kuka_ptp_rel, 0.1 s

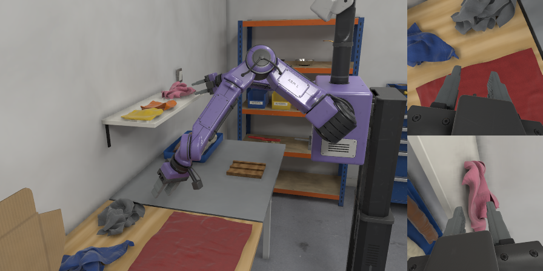R joints 74 61 116 106 -135 -68 -10, 688 -313 397, 95 -12 -30, 30 -4 95, 36. L joints 132 -8 -30 103 -95 41 44, 593 374 189, 55 -8 -83, -47 -85 -23, 45. Torso joints 804. Base. Camera 148 1323 732, 28 -90 -32, -96 -29 -3

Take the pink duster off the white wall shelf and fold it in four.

R: PTP_REL {A1 -0.12, A2 -0.62, A3 -0.39, A4 -1.61, A5 -1.32, A6 0.85, A7 0.27}
